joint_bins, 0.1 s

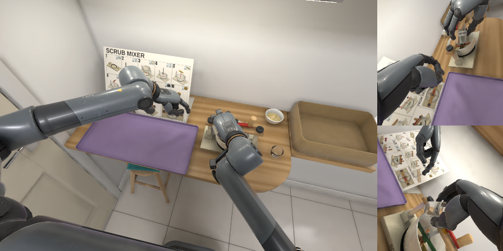R joints 0 14 -40 108 -26 -39 22, 549 -18 164, 55 1 -83, 72 50 48, 38, tips 17 18 124, 26 72 124, 6 73 125, -13 42 57. L joints 34 64 -49 112 65 -48 4, 561 166 170, -2 0 -100, -68 73 1, 0, tips 35 -78 94, 29 -110 120, 6 -41 65, -13 -37 59. Torso joints 803. Base. Head 11 53. Camera 123 15 710, 59 12 -80, 20 -98 0

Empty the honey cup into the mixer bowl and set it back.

133 128 124 127 124 116 122 64 128 128 128 128 128 128 128 128 128 128 128 128 128 128 128 128 128 128 128 0 128 128 128 128 128 128 128 128 128 128 128 128 128 128 128 128 128 128
